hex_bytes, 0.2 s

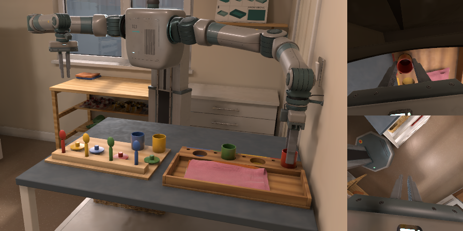R -527 316 1600, 0 100 -1, -89 0 -46, 16. L 395 447 988, 0 100 0, -25 0 -97, 49. Base. Camera 505, 1 30 95, 100 -3 0

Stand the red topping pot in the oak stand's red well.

800800800800800800DF280280482B800800800A5A800800800
